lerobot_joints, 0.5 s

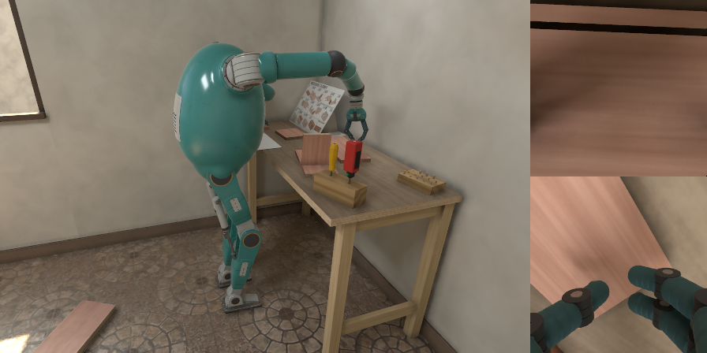R joints 101 25 -112 56 110 -63 86, 589 -97 859, 9 -10 -99, 76 -64 13, 13, tips 0 -16 145, 12 15 146, -12 14 146. L joints 34 100 -72 99 -85 44 9, 273 564 771, -1 1 -100, 100 1 -1, 126, tips 0 89 137, 12 -86 139, -12 -86 139. Torso joints 486. Base. Camera -294 -1368 1325, 29 87 -41, 95 -32 1
{"right_j1.pos": 100.9, "right_j2.pos": 25.3, "right_j3.pos": -111.6, "right_j4.pos": 55.9, "right_j5.pos": 109.9, "right_j6.pos": -63.1, "right_j7.pos": 86.3, "right_grip.pos": 11, "right_thumb_x.pos": 0.0, "right_thumb_y.pos": -15.8, "right_thumb_z.pos": 145.4, "right_index_x.pos": 11.5, "right_index_y.pos": 15.2, "right_index_z.pos": 146.3, "right_middle_x.pos": -11.5, "right_middle_y.pos": 14.4, "right_middle_z.pos": 146.1, "left_j1.pos": 34.4, "left_j2.pos": 99.8, "left_j3.pos": -72.1, "left_j4.pos": 98.9, "left_j5.pos": -85.0, "left_j6.pos": 43.7, "left_j7.pos": 8.7, "left_grip.pos": 100, "left_thumb_x.pos": 0.0, "left_thumb_y.pos": 89.3, "left_thumb_z.pos": 136.8, "left_index_x.pos": 11.5, "left_index_y.pos": -86.0, "left_index_z.pos": 139.3, "left_middle_x.pos": -11.5, "left_middle_y.pos": -85.8, "left_middle_z.pos": 139.4, "t1.pos": 485.7, "forward.pos": 0.0, "left.pos": 0.0, "turn_left.pos": 0.0}

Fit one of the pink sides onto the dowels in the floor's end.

{"right_j1.pos": 101.0, "right_j2.pos": 25.3, "right_j3.pos": -111.6, "right_j4.pos": 55.9, "right_j5.pos": 109.9, "right_j6.pos": -63.1, "right_j7.pos": 86.4, "right_grip.pos": 11, "right_thumb_x.pos": 0.0, "right_thumb_y.pos": -15.8, "right_thumb_z.pos": 145.3, "right_index_x.pos": 11.5, "right_index_y.pos": 15.1, "right_index_z.pos": 146.3, "right_middle_x.pos": -11.5, "right_middle_y.pos": 13.9, "right_middle_z.pos": 145.8, "left_j1.pos": 31.3, "left_j2.pos": 103.3, "left_j3.pos": -73.6, "left_j4.pos": 106.5, "left_j5.pos": -89.3, "left_j6.pos": 39.3, "left_j7.pos": 14.3, "left_grip.pos": 100, "left_thumb_x.pos": 0.0, "left_thumb_y.pos": 75.2, "left_thumb_z.pos": 144.3, "left_index_x.pos": 11.5, "left_index_y.pos": -78.6, "left_index_z.pos": 143.1, "left_middle_x.pos": -11.5, "left_middle_y.pos": -77.7, "left_middle_z.pos": 143.3, "t1.pos": 485.5, "forward.pos": 0.0, "left.pos": 0.0, "turn_left.pos": 0.0}
